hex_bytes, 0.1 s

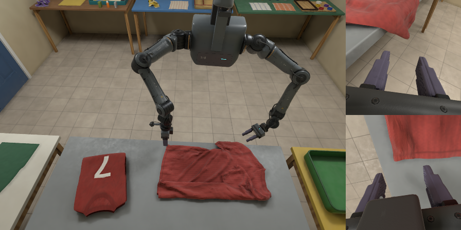R -50 1065 688, -1 100 -7, -6 -7 -100, 65. L 525 1169 775, -87 41 -29, -32 -1 95, 45. Base. Camera 1937, 0 76 65, 100 0 0

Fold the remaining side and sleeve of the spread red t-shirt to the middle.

80F7F981981A80D80157C8038038297F88237A9868800800800
